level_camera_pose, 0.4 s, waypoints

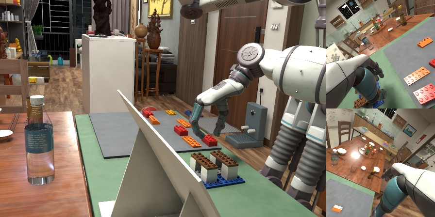R -94 -116 1280, 0 100 0, -98 0 -18, 119, tips 21 -14 152, 30 130 154, 6 130 155. L 154 304 931, -1 100 0, 95 1 32, 36, tips 21 -30 153, 34 -86 154, 9 -86 155. Camera 398, 1 25 97, 100 -5 0
R477471570500600500402500482119t500500500i500500500m500500500 L539576483499600500595501532036t500500500i500500500m500500500

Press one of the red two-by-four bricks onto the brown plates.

L544581512498600499595502530037i500499500
